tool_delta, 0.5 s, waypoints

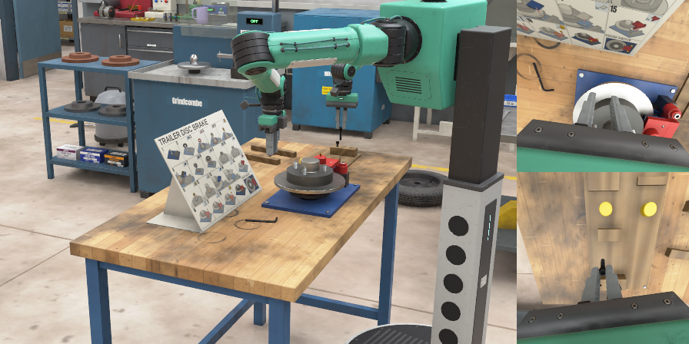R 310 659 2637, 0 100 0, -97 0 25, 10. L 46 640 2235, 0 100 0, 41 0 91, 24. Base. Camera 806, 0 30 95, 100 0 0

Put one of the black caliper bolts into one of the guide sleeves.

R605528478500501425490 L500500500
